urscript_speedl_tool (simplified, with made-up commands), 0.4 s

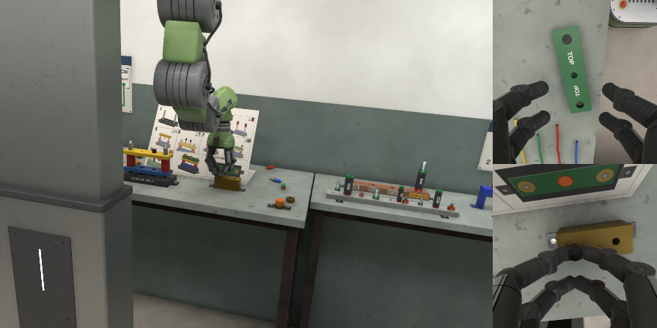R -63 433 1289, 0 100 1, 95 0 -32, 11, tips 19 -13 146, 18 14 146, -18 5 145, -18 -6 145. L -619 373 1321, 0 100 0, -22 0 -97, 56, tips 18 36 146, 18 -36 146, -18 -36 146, -18 36 146. Base. Camera 499, 2 30 96, 100 -7 0

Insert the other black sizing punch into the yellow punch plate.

right: speedl(in_tool([0.009, -0.077, -0.124, 0.00, 0.01, -0.22]), a=5)
right: rq_move(255)
right: set_thumb([0.000, 0.000, 0.000])
right: set_index([0.000, 0.000, 0.000])
right: set_middle([0.000, 0.000, 0.000])
right: set_ring([0.000, 0.000, 0.000])
left: speedl(in_tool([0.000, 0.000, 0.000, 0.00, 0.00, 0.00]), a=5)
left: rq_move(142)
left: set_thumb([0.000, 0.000, 0.000])
left: set_index([0.000, 0.000, 0.000])
left: set_middle([0.000, 0.000, 0.000])
left: set_ring([0.000, 0.000, 0.000])
set_base([0.000, 0.000, 0.000])
